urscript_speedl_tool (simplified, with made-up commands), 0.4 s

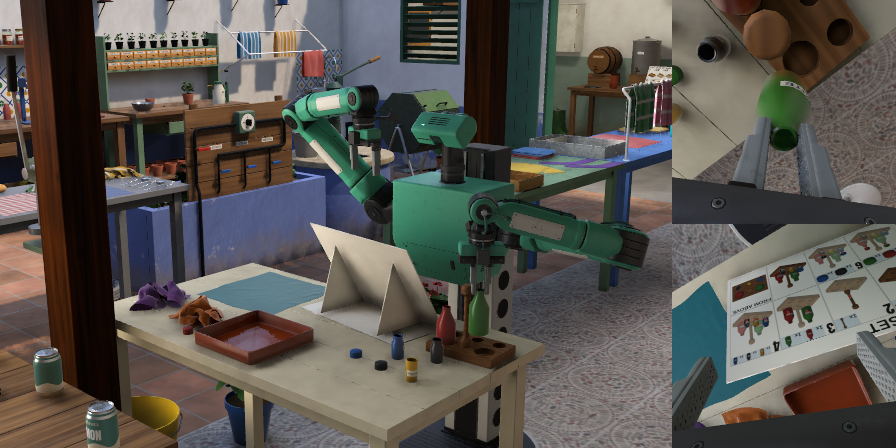R 83 446 2519, 3 100 3, 50 1 -87, 110. L 359 681 2086, 0 100 0, 100 0 -4, 21. Base. Camera 887, 0 24 97, 100 1 0

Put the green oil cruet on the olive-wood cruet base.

right: speedl(in_tool([0.000, 0.000, 0.000, 0.00, 0.00, 0.00]), a=5)
right: rq_move(0)
left: speedl(in_tool([0.052, 0.039, 0.090, 0.00, 0.00, -0.28]), a=5)
left: rq_move(254)
set_base([0.000, 0.000, 0.000])
